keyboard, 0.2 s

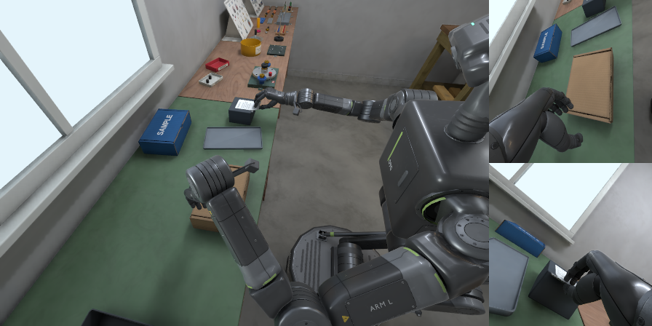R 61 605 907, -70 69 17, -67 -72 16, 1, tips 15 39 123, 21 55 125, 4 56 125, -13 53 122, -27 52 109. L -88 537 308, 8 98 -20, 49 -22 -84, 52, tips 15 -13 124, 21 -80 125, 4 -80 125, -13 -81 122, -27 -83 109. Base. Camera 1489, 0 74 67, 100 0 0

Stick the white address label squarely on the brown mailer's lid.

R> d8 r17 s2 x1 thumb 0 0 1 index 0 -1 0 middle 0 -2 -1 ring 0 -1 -1 little 0 -1 0 L> a1 f1
